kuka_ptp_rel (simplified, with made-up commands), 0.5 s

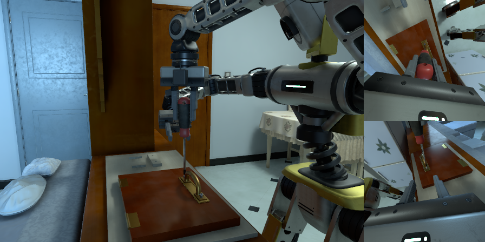R joints 80 77 -93 114 -31 45 -81, 396 -166 114, 12 90 -41, 99 -13 0, 45. L joints 135 0 -123 81 -39 74 114, 424 -29 201, 0 1 -100, -82 58 0, 33. Torso joints 440. Base. Camera 619 563 298, -30 -94 -17, -95 30 0

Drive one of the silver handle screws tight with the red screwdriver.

L: PTP_REL {A1 -2.37, A2 1.55, A3 2.63, A4 1.22, A5 -3.81, A6 0.22, A7 -9.14}
L: GRIP(0.1)
